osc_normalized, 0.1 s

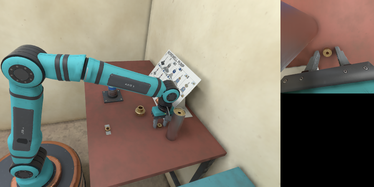R 753 92 14, 0 0 -100, -97 -26 0, 48. Camera 559 -475 624, 9 81 -58, 99 -4 11

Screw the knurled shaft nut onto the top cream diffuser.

[0.000, 0.000, 0.000, 0.000, 0.000, 0.000, 0.68]
